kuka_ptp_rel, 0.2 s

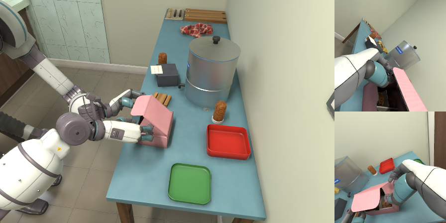R joints 78 51 -39 120 47 -56 96, 776 -111 143, 22 79 -56, 94 -32 -8, 44, tips 21 26 153, 30 92 154, 6 90 154. L joints 60 11 -45 113 -59 -91 145, 779 60 103, 99 -5 -10, -6 -100 -4, 0, tips 23 -48 153, 30 -67 155, 6 -69 153. Torso joints 283. Base. Camera 915 -686 759, -6 73 -68, 99 11 4

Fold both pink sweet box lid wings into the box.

R: PTP_REL {A1 6.25, A2 -1.72, A3 -2.48, A4 -5.73, A5 9.66, A6 -5.68, A7 -3.21}
R: GRIP(43.7)
L: PTP_REL {A1 0.07, A2 0.01, A3 0.06, A4 0.00, A5 0.06, A6 0.03, A7 -0.04}
SET_torso({t1 -1.0})
